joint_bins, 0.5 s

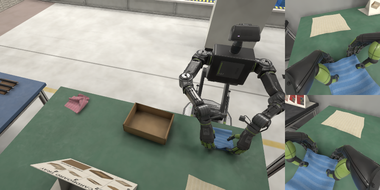R joints 90 18 -79 48 92 -64 37, 676 -69 36, -21 45 -87, 98 5 -21, 40, tips 15 19 124, 21 74 126, 4 74 125, -12 75 122, -28 77 109. L joints 85 14 -70 54 75 -67 52, 668 19 32, -16 -47 -86, -98 -4 21, 40, tips 15 -19 124, 21 -74 126, 4 -74 126, -12 -75 122, -28 -77 109. Torso joints 241. Base. Camera 1296 -306 1014, -65 -21 -73, -29 96 -2

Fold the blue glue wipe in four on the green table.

126 133 129 136 116 152 126 105 128 128 128 128 128 128 128 128 128 128 128 128 128 128 128 130 131 120 134 116 151 129 105 128 128 128 128 128 128 128 128 128 128 128 128 128 128 128 128 128 128 128
